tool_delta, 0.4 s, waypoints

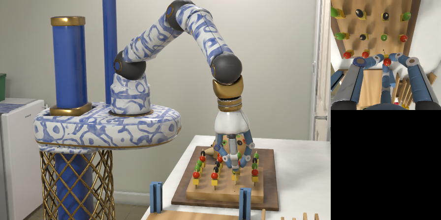R 177 397 1224, 12 99 7, 78 -5 -62, 15, tips 0 -14 147, 15 8 147, -13 8 146. Base. Camera 503, 0 20 98, 100 1 0

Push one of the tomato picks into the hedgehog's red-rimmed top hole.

R512486475501500502486t500504498i495497498m504499499 B500500500
